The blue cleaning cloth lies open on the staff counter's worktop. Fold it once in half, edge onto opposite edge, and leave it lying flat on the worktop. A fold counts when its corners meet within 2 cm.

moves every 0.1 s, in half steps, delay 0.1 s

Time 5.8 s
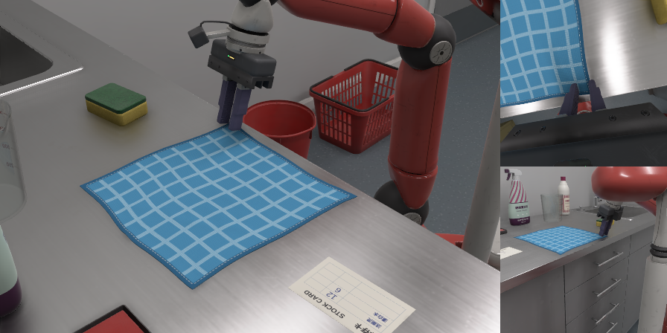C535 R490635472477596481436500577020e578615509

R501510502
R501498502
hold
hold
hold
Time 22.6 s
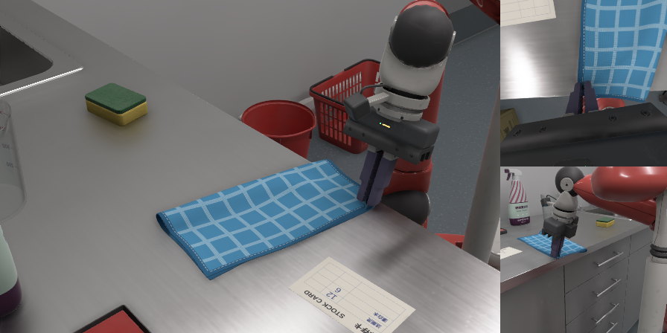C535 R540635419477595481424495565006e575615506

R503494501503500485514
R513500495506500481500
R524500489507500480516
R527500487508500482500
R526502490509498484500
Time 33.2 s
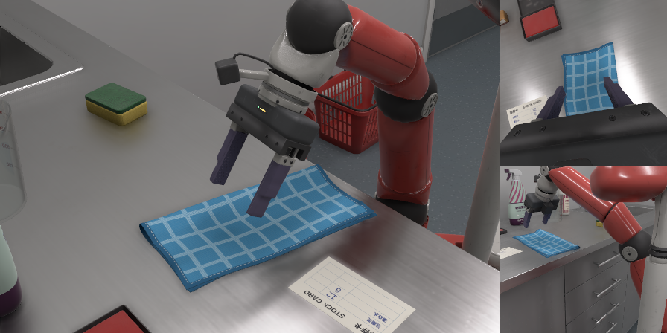C535 R498618405457585470443500582087e565621479

R556468549505500493500
R546478539503500494500
R527488524
hold
hold
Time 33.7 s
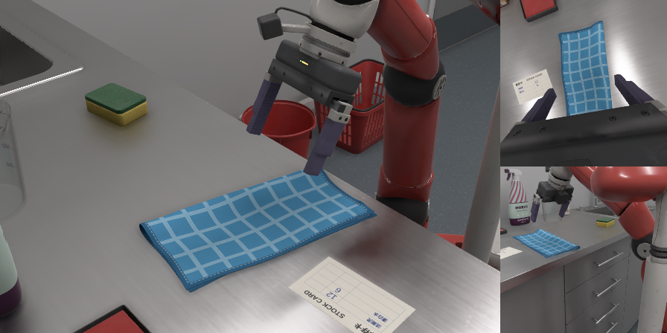C535 R509611415461588472443500582110e568619484

hold
R501498502
hold
hold
hold
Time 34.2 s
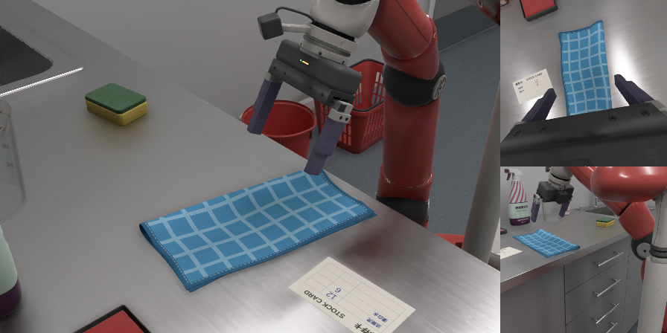C535 R509611415461588473443500582110e568619484

hold
hold
hold
hold
hold
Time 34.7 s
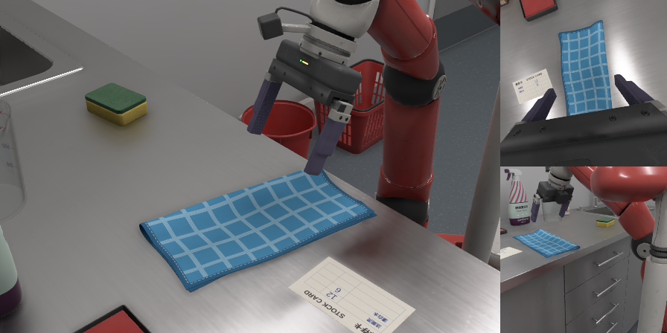C535 R509611415461588473443500582110e568619484

done
